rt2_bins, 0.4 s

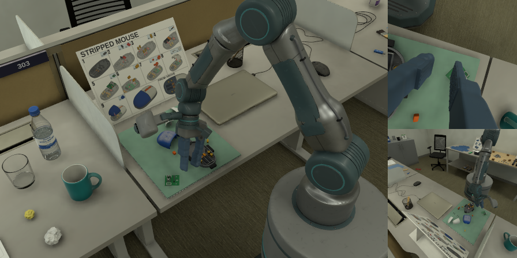R 398 222 62, -30 33 -89, 3 94 34, 30. Base. Camera -283 645 981, 60 -41 -69, -58 -81 -3

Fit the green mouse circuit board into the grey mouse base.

0 133 152 126 115 93 220 170 128 128 128
